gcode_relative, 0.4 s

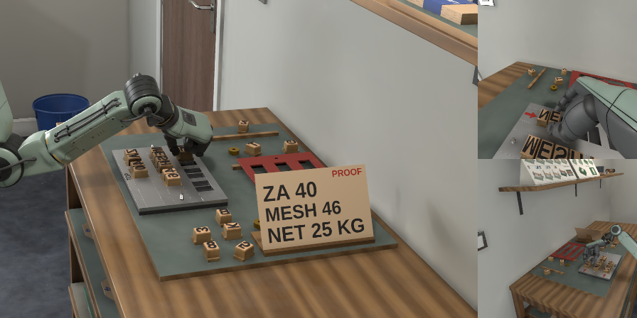R 569 -97 59, 13 48 -87, 97 -23 1, 13, tips 20 34 148, 21 78 150, 8 54 75, -14 52 67. Base. Camera -223 -1646 819, 47 78 -41, 87 -50 5

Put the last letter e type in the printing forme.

G91 G1 X0.0 Y0.0 Z-3.7 A0.0 B0.0 C0.0 S0.0
M100 (thumb) -0.1 -1.2 0.0
